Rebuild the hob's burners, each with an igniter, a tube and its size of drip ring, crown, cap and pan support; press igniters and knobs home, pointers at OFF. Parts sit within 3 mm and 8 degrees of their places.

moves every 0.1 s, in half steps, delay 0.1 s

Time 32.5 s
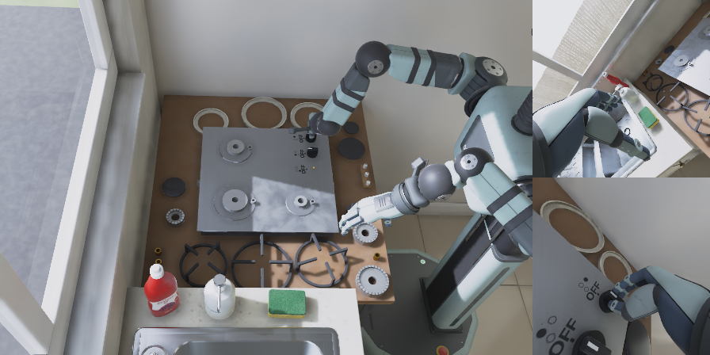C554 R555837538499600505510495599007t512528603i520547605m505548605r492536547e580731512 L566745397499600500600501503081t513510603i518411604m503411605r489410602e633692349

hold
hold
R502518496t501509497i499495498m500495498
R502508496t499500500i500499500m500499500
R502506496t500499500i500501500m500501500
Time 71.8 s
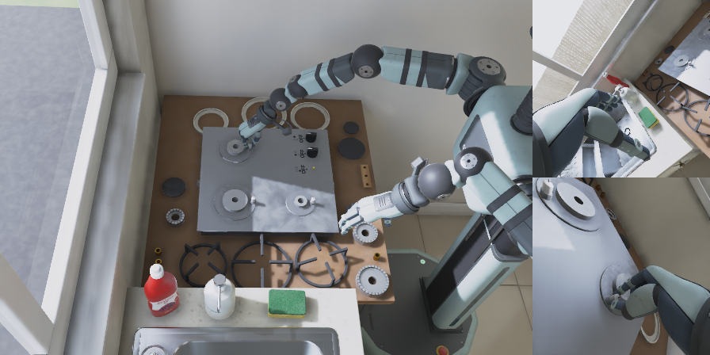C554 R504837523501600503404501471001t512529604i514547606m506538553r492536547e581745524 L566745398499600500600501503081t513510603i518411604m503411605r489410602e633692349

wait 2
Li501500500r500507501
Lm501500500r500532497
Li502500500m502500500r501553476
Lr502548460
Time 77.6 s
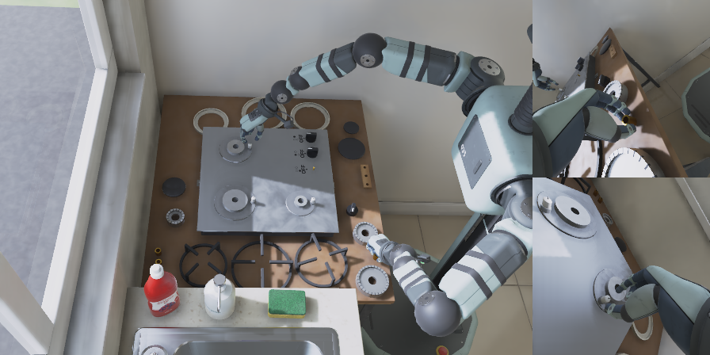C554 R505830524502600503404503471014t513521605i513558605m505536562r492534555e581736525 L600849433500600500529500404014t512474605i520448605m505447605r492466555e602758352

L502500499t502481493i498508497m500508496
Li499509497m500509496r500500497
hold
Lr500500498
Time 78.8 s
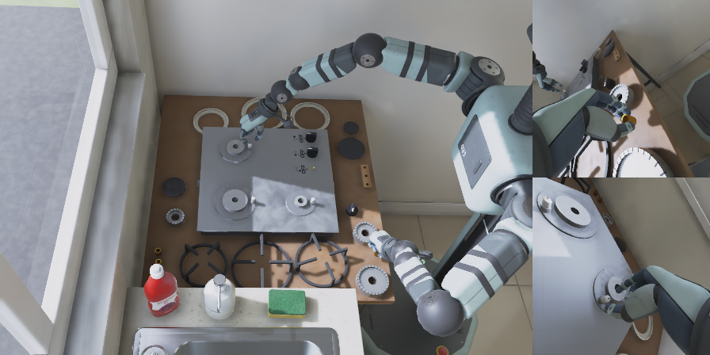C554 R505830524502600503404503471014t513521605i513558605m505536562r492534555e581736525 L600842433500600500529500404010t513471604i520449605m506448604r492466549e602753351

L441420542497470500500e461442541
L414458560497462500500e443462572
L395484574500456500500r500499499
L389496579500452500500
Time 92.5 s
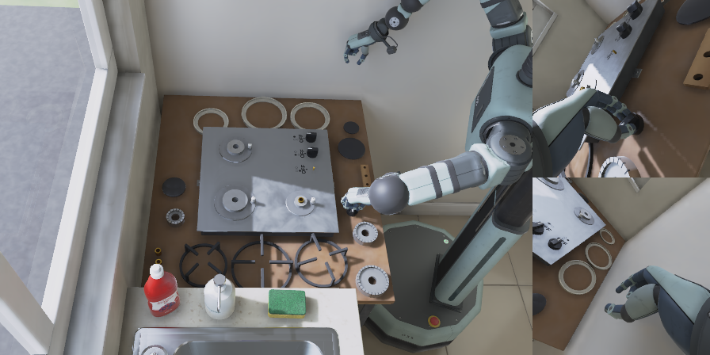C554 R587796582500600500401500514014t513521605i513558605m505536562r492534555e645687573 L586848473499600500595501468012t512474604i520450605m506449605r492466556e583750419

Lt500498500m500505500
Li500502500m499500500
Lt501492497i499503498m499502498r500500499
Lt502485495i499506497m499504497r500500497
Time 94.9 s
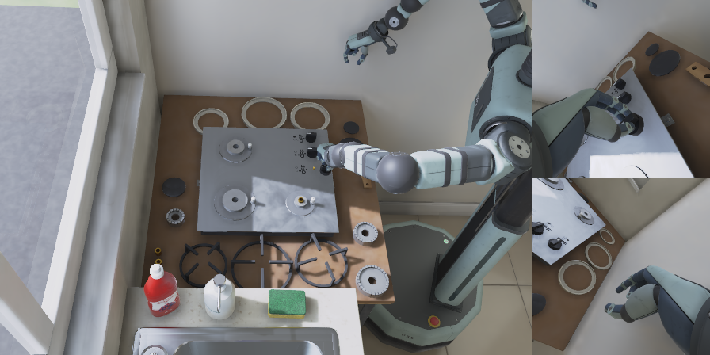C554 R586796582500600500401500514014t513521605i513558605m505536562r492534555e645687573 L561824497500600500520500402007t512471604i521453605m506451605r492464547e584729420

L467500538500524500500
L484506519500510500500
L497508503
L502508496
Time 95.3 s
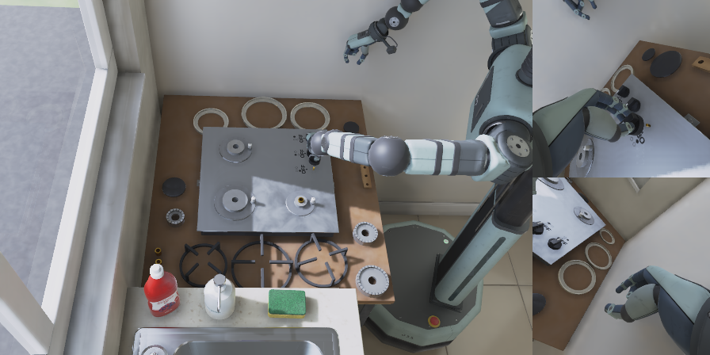C554 R587796582500600500401500514014t513521605i513558605m505536562r492534555e645687573 L555824504500600500503500400007t512471604i521453605m506451605r492464547e581730432

hold
L503502500
hold
hold
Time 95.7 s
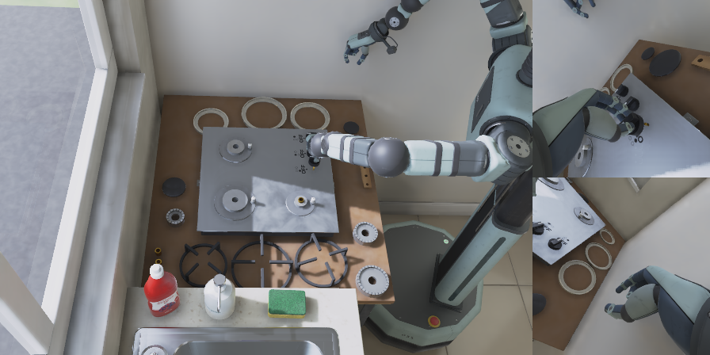C554 R587796582500600500401500514014t513521605i513558605m505536562r492534555e645687573 L555825504500600500503500400007t512471604i521453605m506451605r492464547e581731432

hold
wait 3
L502498496
hold
hold
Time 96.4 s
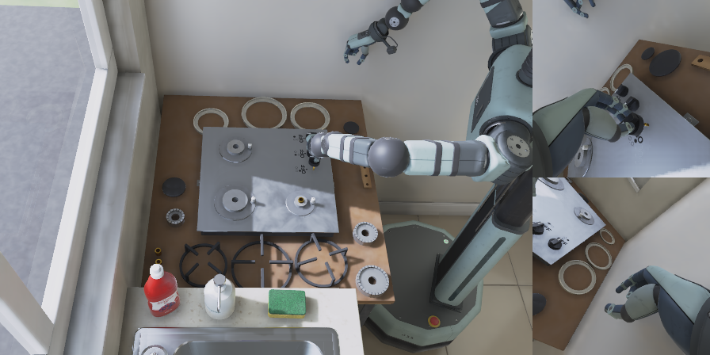C554 R587796582500600500401500514014t513521605i513558605m505536562r492534555e645687573 L555825504500600500503500400007t512471604i521453605m506451605r492464547e581731432

hold
L506506500503494497500
L508516501506490495500
L509522498506492498500
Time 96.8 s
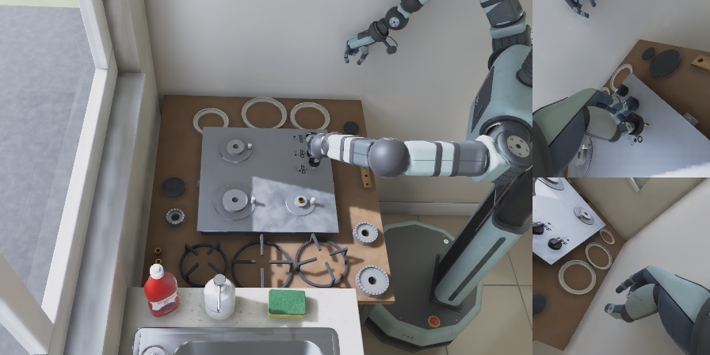C554 R587796582500600500401500514014t513521605i513558605m505536562r492534555e645687573 L555826504500600501505501400007t512471604i521453605m506451605r492464547e581732431

L504522499503494500500t503484494i497509496r500499500
L504520499
L503512500
L503506500
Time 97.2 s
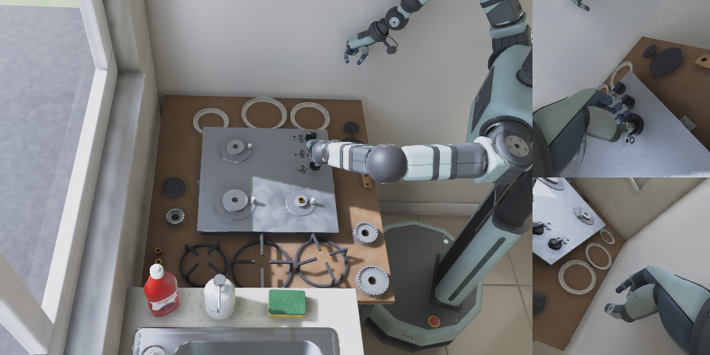C554 R587796582500600500401500514014t513521605i513558605m505536562r492534555e645687573 L556831504502600503510503401007t512471604i520452605m506451605r492464547e580736431

hold
hold
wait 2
L501500502502500499500
L501502502
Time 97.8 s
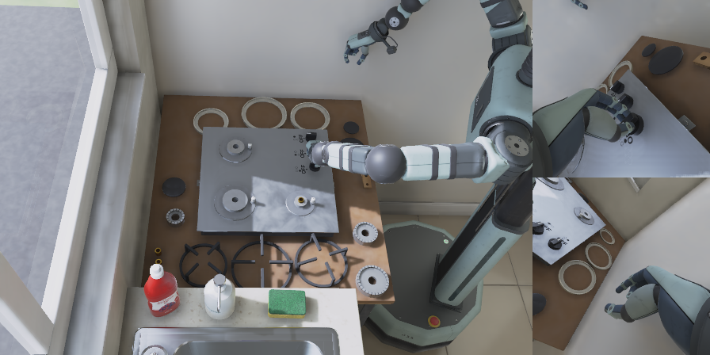C554 R587796582500600500401500514014t513521605i513558605m505536562r492534555e645687573 L556832504502600503510503401007t513471604i519452605m506451605r492463547e580737431

L501504502
L500504503
L500504503
L501504502
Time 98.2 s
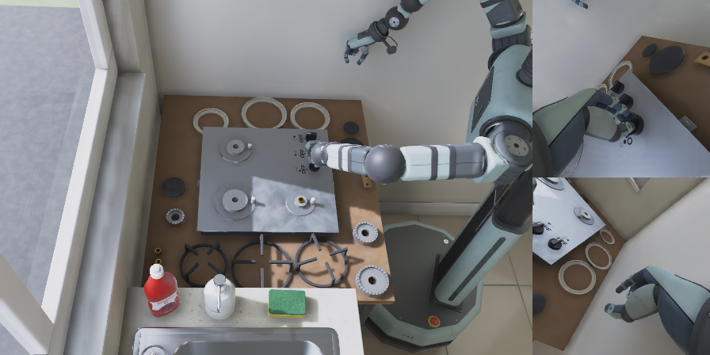C554 R587796582500600500401500514014t513521605i513558605m505536562r492534555e645687573 L556833504502600504510504401007t513471604i519452605m506451605r492463547e580738432

L502506499
L503508497
L503506497
hold
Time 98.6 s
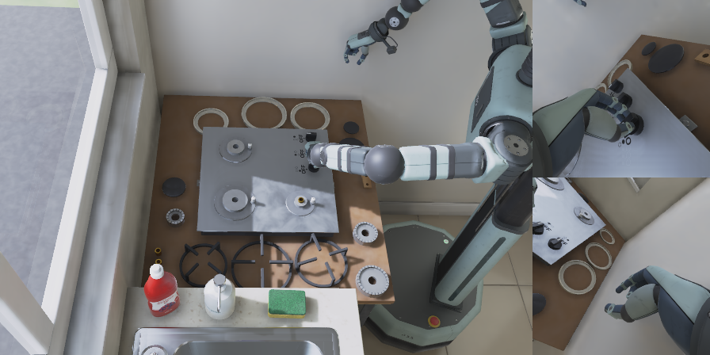C554 R587796582500600500401500514014t513521605i513558605m505536562r492534555e645687573 L556834505502600504510504401007t513471604i519452605m506451605r492463547e580739432

hold
hold
L502504499t502483494i499510496m499508497
L502512499i499511496
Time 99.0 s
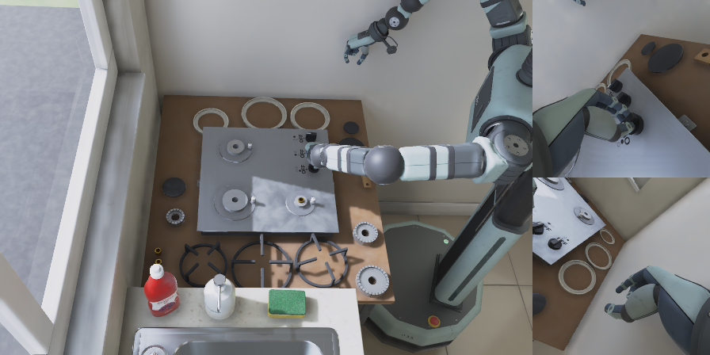C554 R587796582500600500401500514014t513521605i513558605m505536562r492534555e645687573 L556835505502600504510504401007t513471604i519452605m506451605r492463547e580739432

L503520497t502482493
L503524495m500508496
L504526492500500500500
L504528492
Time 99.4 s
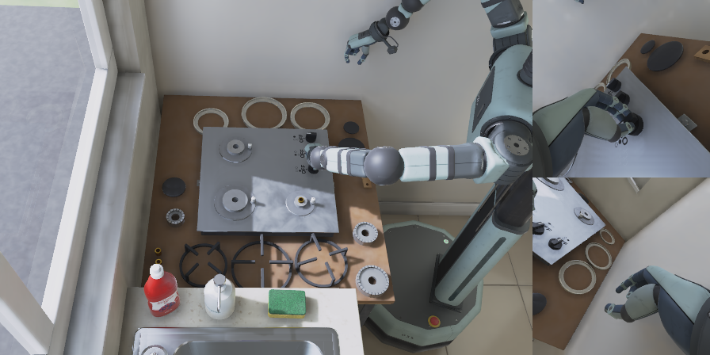C554 R587796582500600500401500514014t513521605i513558605m505536562r492534555e645687573 L556836505502600505510505401006t513471604i521453605m505452604r492463547e580741433

L504530492
L504530492
L504530492
L504530492
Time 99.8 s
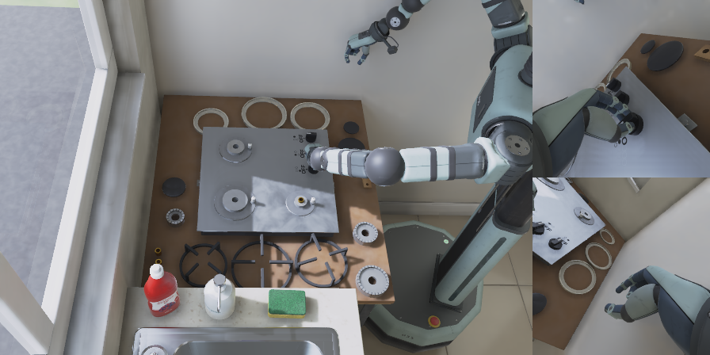C554 R587796582500600500401500514014t513521605i513558605m505536562r492534555e645687573 L556837505502600506510505401006t513471603i521453605m506452604r492463547e580742433

hold
hold
R489500475 L504520492t501491497i498505498m499504498
R480502449 L504512492t500500501i500501500m500501500
R472502421 L504510492t500501500i500499500m500499500
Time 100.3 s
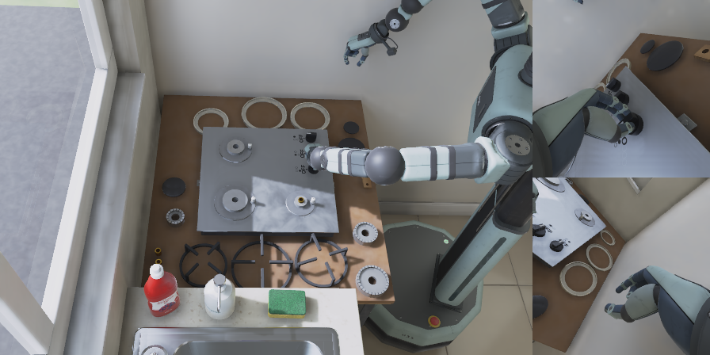C554 R586796579500600500401500514014t513521605i513558605m505536562r492534555e644687572 L556837505502600505510505401007t513471603i521453605m506451604r492463547e580742433

R471500407
R478500419 L504508492t500501500i500499500m500499500
R485500442499500498500 L505504493t500502500i500499500m500499500
R492500472 L503490495t500507500i500496499m500496499
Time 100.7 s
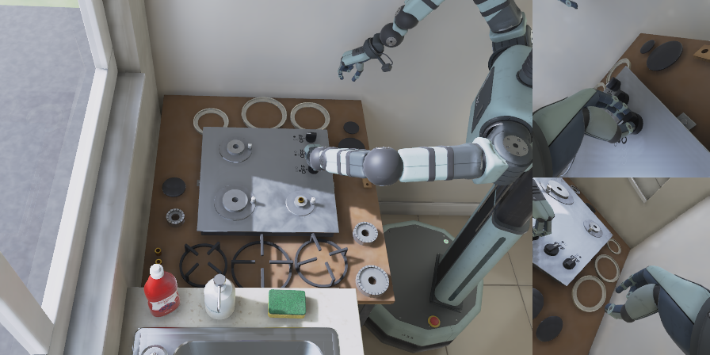C554 R580797562500600500401500514014t513521605i513558605m505536562r492534555e639687559 L556837504502600505510505401010t513472603i521450606m506449605r492463547e580741433

L505474496t499509501i500493499m500495500r500501504
R503498500 L504454499t500506501i499493499m499495500
L504442499t500501501i499495500m499497501r500501504
L503446500i499499501m499499501r500501504
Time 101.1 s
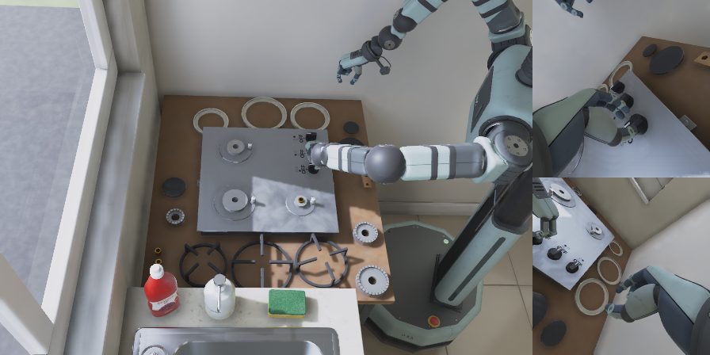C554 R579797560501600500401501514014t513521605i513558605m505536562r492534555e638687556 L556830504502600504510504401024t513479604i521443605m506443605r492464550e580737431

L503458500r500501504
L500476500m500501500r500501504
L500492500i500501500
hold
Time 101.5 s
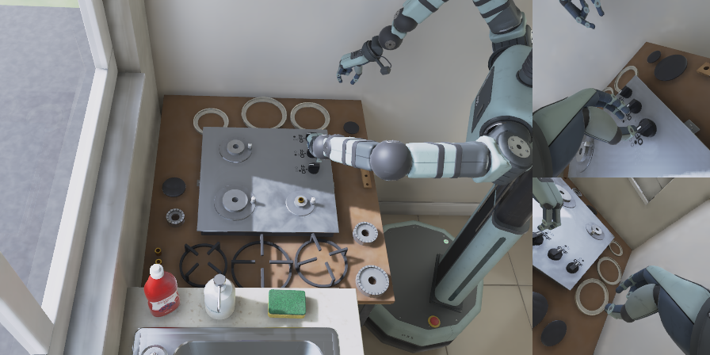C554 R579797560500600500401501514014t513521605i513558605m505536562r492534555e638687556 L556823504502600504510504401022t513478605i520443606m505443605r492466555e581730429

L503498500
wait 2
R504500502
R504500505
hold
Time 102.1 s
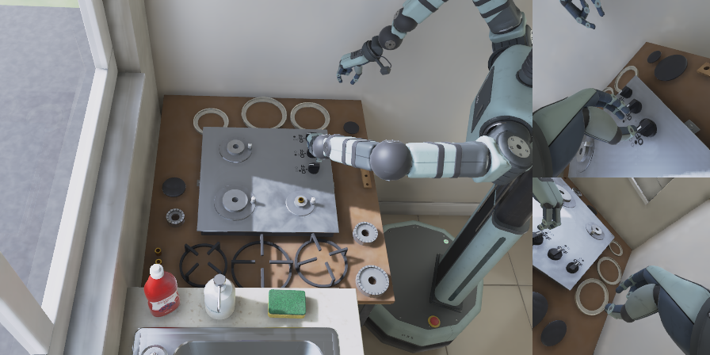C554 R579797560500600500401500514014t513521605i513558605m505536562r492534555e638687556 L556823504502600504510504401022t513478605i520443606m505443605r492466555e581730429

hold
hold
B501500500
B505501500
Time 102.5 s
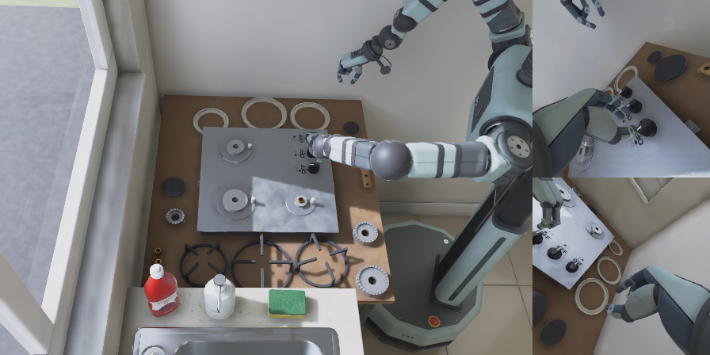C554 R579797560501600500401501514014t513521605i513558605m505536562r492534555e638687557 L556823504502600504510504401022t513478605i520443606m505443605r492466555e581730429

B512502500
L500500503 B520503500
L497502503 B528504500
B534505500
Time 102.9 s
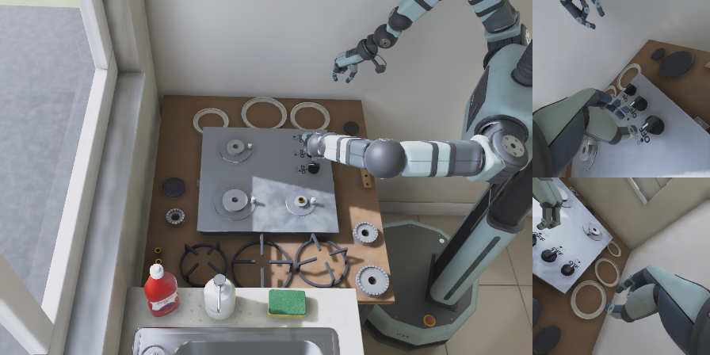C554 R574796561500600500401500514014t513521605i513558605m505536562r492534555e633687558 L551823505502600504510504401022t513478605i520443606m505443605r492466555e577731430

B539506500
B543506500
B547507500
B551507500
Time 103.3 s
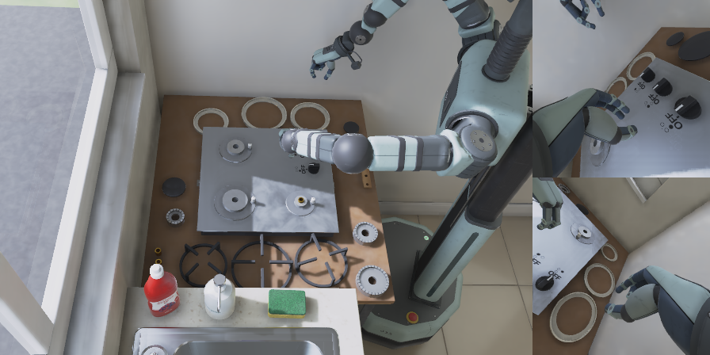C554 R556797565501600500401501514014t513521605i513558605m505536562r492534555e617687560 L533823508502600504510504401022t513478605i520443606m505443605r492466555e560731433

B552507500
B551507501
B550508501
B550508500
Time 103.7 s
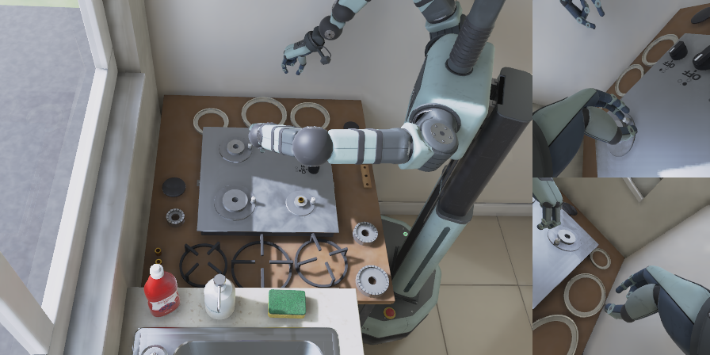C554 R533797568501600500401501514014t513521605i513558605m505536562r492534555e595687564 L510823512503600504510504401022t513478605i520443606m505443605r492466555e539730437

B547507500
B542506500
B538505500
B533505500
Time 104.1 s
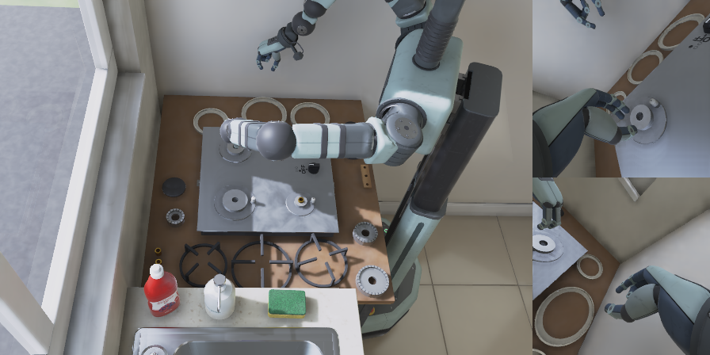C554 R514797571501600500401501514014t513521605i513558605m505536562r492534555e575687567 L491823515502600504510504401022t513478605i520443606m505443605r492466555e519730440

B526504500
B519503500
B511502500
hold
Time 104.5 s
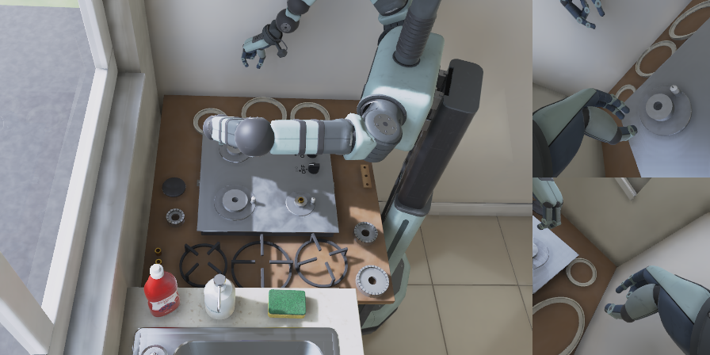C554 R504797573501600500401501514014t513521605i513558605m505536562r492534555e563687569 L481823517502600504510504401022t513478605i520443606m505443605r492466555e507730442

hold
hold
hold
hold
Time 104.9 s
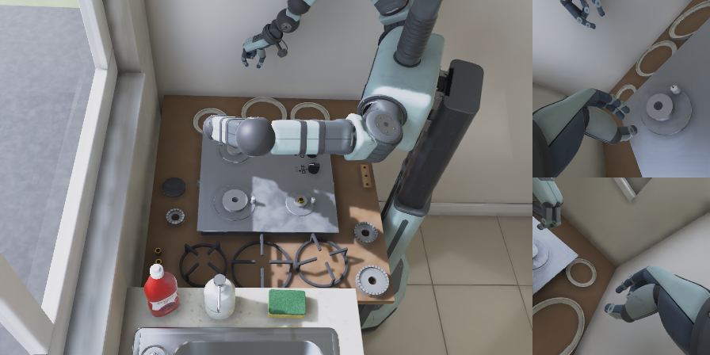C554 R504796573500600500401500514014t513521605i513558605m505536562r492534555e563687569 L481823516502600504510504401022t513478605i520443606m505443605r492466555e506730442

hold
hold
hold
L502498496
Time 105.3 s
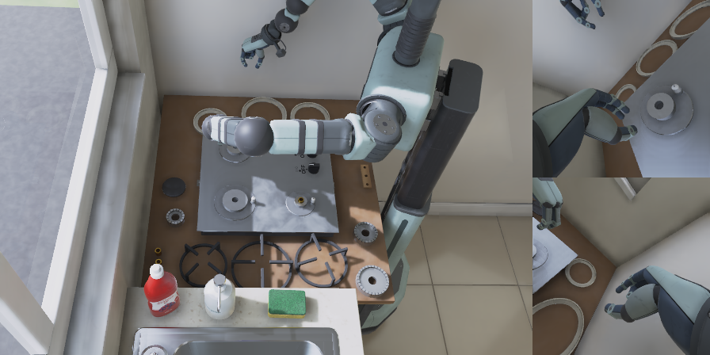C554 R503797573501600500401501514014t513521605i513558605m505536562r492534555e562687569 L480823517502600504510504401022t513478605i520443606m505443605r492466555e506730442

L493500477500492500500t500503500i500497500m500497500
L483504452500482500500
L469508424498466501500
L461510402498452501500
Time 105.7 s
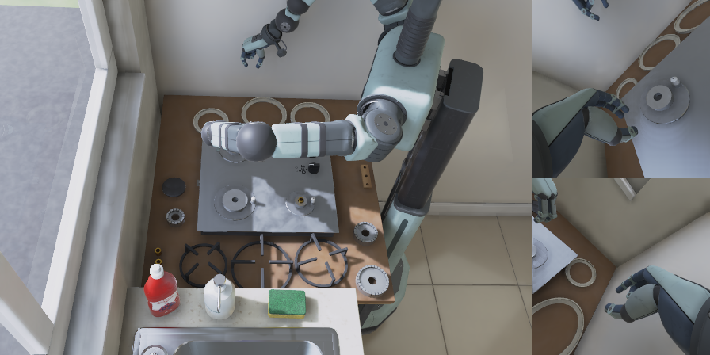C554 R504797573500600500401501514014t513521605i513558605m505536562r492534555e562687569 L478824510502600504519504402027t513480605i520441606m505441605r492466555e507730438

L455510389498438501500
L453510383498426501500e529514426
L454510384497420500500e528516437
L454510384497416500500e525514450
